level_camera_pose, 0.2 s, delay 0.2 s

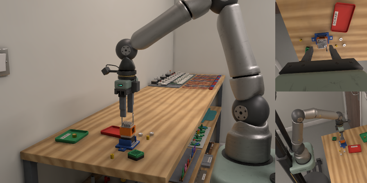R -40 280 1019, -1 100 0, 36 0 93, 56. Camera 414, 0 20 98, 100 0 0
R490570505499600500536500593056

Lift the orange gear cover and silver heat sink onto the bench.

R491586506500600500536500593056
